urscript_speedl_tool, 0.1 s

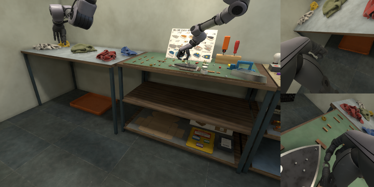R 343 301 1262, -4 100 0, -96 -4 29, 5, tips 16 31 109, 22 57 110, 5 45 64, -12 42 57, -27 39 52. L -544 156 1167, 0 100 0, 47 0 -88, 96, tips 15 12 123, 26 -105 124, 5 -106 125, -16 -106 122, -40 -102 103. Base. Camera 1141, 0 43 90, 100 -1 0

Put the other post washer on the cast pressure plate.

speedl(in_tool([0.017, -0.125, -0.020, -0.01, -0.02, -0.11]), a=5) # right
rq_move(255) # right
set_thumb([0.000, 0.000, 0.000]) # right
set_index([0.000, 0.000, 0.000]) # right
set_middle([0.000, 0.000, 0.000]) # right
set_ring([0.000, 0.000, 0.000]) # right
set_little([0.000, 0.000, 0.000]) # right
speedl(in_tool([0.000, 0.000, 0.000, 0.00, 0.00, 0.00]), a=5) # left
rq_move(0) # left
set_thumb([0.000, 0.000, 0.000]) # left
set_index([0.000, 0.000, 0.000]) # left
set_middle([0.000, 0.000, 0.000]) # left
set_ring([0.000, 0.000, 0.000]) # left
set_little([0.000, 0.000, 0.000]) # left
set_base([0.000, 0.000, 0.00])
